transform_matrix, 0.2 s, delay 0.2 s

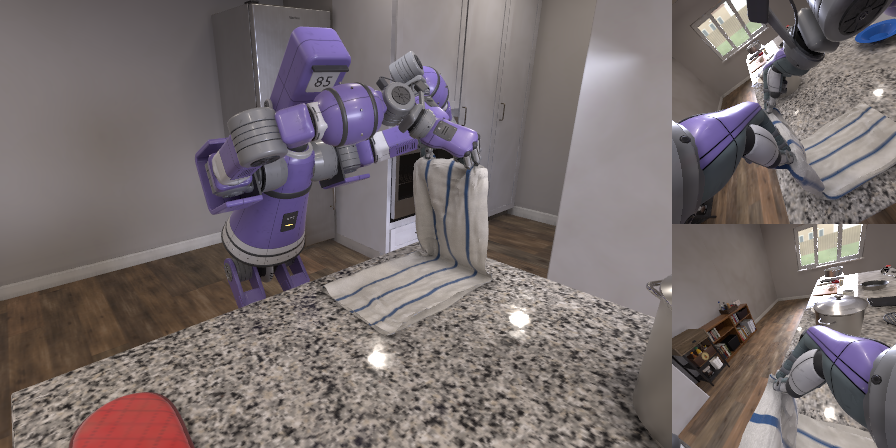R 536 184 292, -3 71 -70, 100 5 1, 0, tips 16 36 125, 18 50 125, 6 45 63, -10 44 56. L 399 188 294, 0 -6 -100, -100 5 0, 0, tips 15 -40 125, 17 -55 127, 7 -45 64, -10 -43 57. Camera 1047 -598 476, -74 57 -34, 62 79 -2
right matrix: -0.036 0.999 -0.029 0.536 0.703 0.046 0.710 0.184 0.711 0.005 -0.703 0.292; gripper: 0.000; thumb: 0.016 0.036 0.125; index: 0.018 0.050 0.125; middle: 0.006 0.045 0.063; ring: -0.010 0.044 0.056
left matrix: -0.050 -0.999 0.001 0.399 -0.997 0.050 -0.056 0.188 0.056 -0.004 -0.998 0.294; gripper: 0.000; thumb: 0.015 -0.040 0.125; index: 0.017 -0.055 0.127; middle: 0.007 -0.045 0.064; ring: -0.010 -0.043 0.057

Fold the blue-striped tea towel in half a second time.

right matrix: -0.034 0.999 -0.034 0.537 0.651 0.047 0.757 0.113 0.758 0.004 -0.652 0.218; thumb: 0.016 0.055 0.118; index: 0.020 0.032 0.118; ring: -0.010 0.043 0.056
left matrix: -0.049 -0.999 0.004 0.398 -0.994 0.049 0.101 0.116 -0.101 0.001 -0.995 0.220; thumb: 0.016 -0.058 0.118; index: 0.020 -0.033 0.118; middle: 0.007 -0.045 0.063; ring: -0.010 -0.043 0.056
